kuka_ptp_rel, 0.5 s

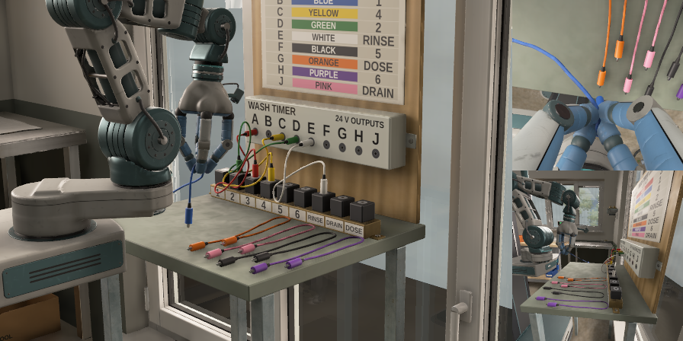R joints 37 -43 -30 140 5 80 125, 329 -98 164, -17 -3 -99, -55 -83 12, 0, tips 0 -8 159, 12 0 158, 0 8 159, -10 0 159. Torso joints 577. Base. Camera -643 -1367 523, 64 73 -23, 75 -66 -2

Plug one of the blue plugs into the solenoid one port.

PTP_REL {A1 1.61, A2 -2.46, A3 0.59, A4 -7.60, A5 5.46, A6 6.90, A7 -3.25}
